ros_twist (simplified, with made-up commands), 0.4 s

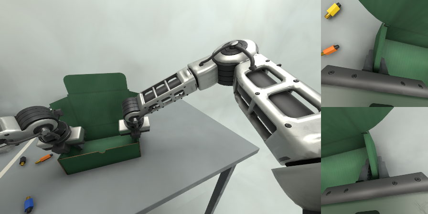R 515 -98 25, 48 -6 -88, -16 -99 -1, 18. L 547 131 23, 45 -6 -89, -15 -99 -1, 9. Base. Head -25 27. Camera 119 -39 360, 81 -38 -44, -42 -91 0

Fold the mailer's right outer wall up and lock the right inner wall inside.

right_twist: {linear: {x: 0.000, y: -0.003, z: 0.045}, angular: {x: 0.15, y: -0.04, z: 0.01}}
right_gripper: {position: 0.010}
left_twist: {linear: {x: 0.000, y: 0.000, z: 0.000}, angular: {x: 0.00, y: 0.00, z: 0.00}}
left_gripper: {position: 0.000}
cmd_vel: {linear: {x: 0.000, y: 0.000}, angular: {z: 0.000}}
head: {pan: 0.00, tilt: 0.00}
